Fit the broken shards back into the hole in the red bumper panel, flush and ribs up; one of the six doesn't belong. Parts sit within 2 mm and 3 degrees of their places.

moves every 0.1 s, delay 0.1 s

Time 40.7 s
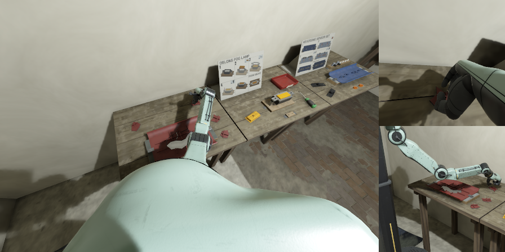C557 R507687438466594509512494599006t522538629i524575630m508552589r486549580e509635318

R500502500501501500500
hold
hold
R500505500
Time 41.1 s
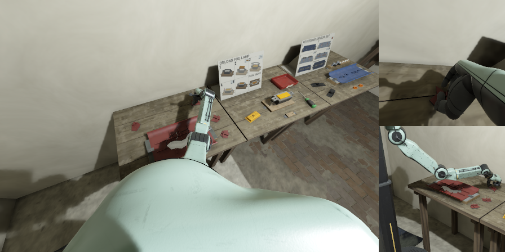C557 R507688438466594510513494599006t522538629i524575630m508552589r486549580e509635317

R500511500500501499500
R500511500
R499508500
R500505500
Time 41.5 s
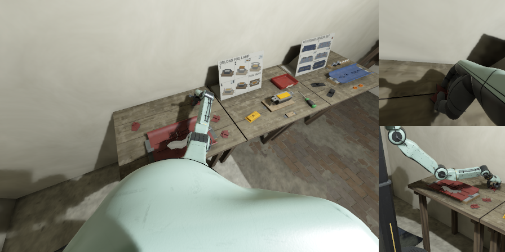C557 R507692438467594511514493599006t522538629i524575630m508552589r486549580e509635317

R500503500
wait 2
Rt500501499i500499500
Rt500505499i501496500
Rt500504500
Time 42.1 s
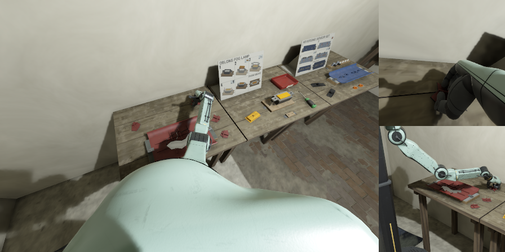C557 R507693438467594511514493599006t522538629i524575630m508552589r486549580e509635318

Rt500503500i500495500
Rt500502500i500496500
Rt500503500i500496500
Rt500503500i501495500
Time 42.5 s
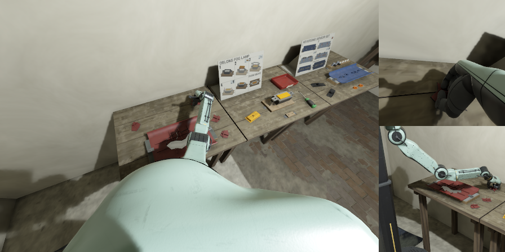C557 R507693438467594511514493599000t522543629i524570630m508553589r486549580e509635318

Rt500504500i501495500
Rt500504500i501495500
Rt500500499i500499499
Rt501504497i501496497m500500498r500500498
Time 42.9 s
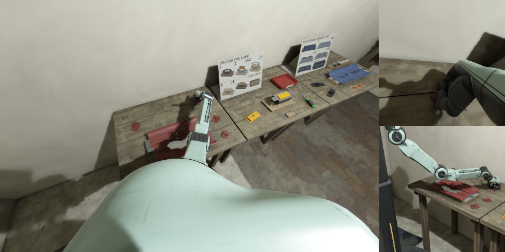C557 R507693438467594511514493599000t522546629i525565631m508553589r486549580e509635318

Rt501508495i501492495m500500496r500500496
Rt501509495i501492495
Rt501510495i501491495m500500496r500500497
Rm500500496r500500497
